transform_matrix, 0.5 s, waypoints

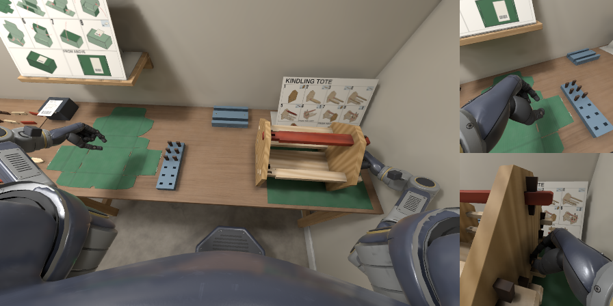R 450 -448 971, 22 63 -75, 97 -7 22, 0, tips 15 38 124, 16 56 125, 7 45 63, -10 43 56, -22 41 51. L 415 514 1071, 0 -50 -87, -100 0 0, 9, tips 15 -30 125, 15 -63 126, 6 -44 75, -10 -40 66, -22 -39 60. Base. Head 4 60. Camera 99 4 1604, 50 3 -87, 6 -100 0
right matrix: -0.083 0.972 0.219 0.450 0.776 -0.074 0.627 -0.448 0.626 0.222 -0.748 0.971; gripper: 0.000; thumb: 0.015 0.038 0.124; index: 0.016 0.056 0.125; middle: 0.007 0.045 0.063; ring: -0.010 0.043 0.056; little: -0.022 0.041 0.051
left matrix: 0.000 -1.000 0.001 0.415 -0.867 0.000 -0.499 0.514 0.499 -0.001 -0.867 1.071; gripper: 0.009; thumb: 0.015 -0.030 0.125; index: 0.015 -0.063 0.126; middle: 0.006 -0.044 0.075; ring: -0.010 -0.040 0.066; little: -0.022 -0.039 0.060
base: 0.000 0.000 0.000
head: 0.061 1.048

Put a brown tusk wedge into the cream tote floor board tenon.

right matrix: 0.048 0.997 0.062 0.465 0.774 -0.076 0.628 -0.448 0.631 0.018 -0.775 0.959; thumb: 0.018 0.048 0.121; index: 0.018 0.047 0.121; little: -0.021 0.041 0.052
left matrix: -0.003 -1.000 0.004 0.415 -0.865 0.000 -0.502 0.514 0.502 -0.005 -0.865 1.071; index: 0.015 -0.064 0.126; middle: 0.006 -0.043 0.075; little: -0.021 -0.039 0.060
head: 0.058 1.047
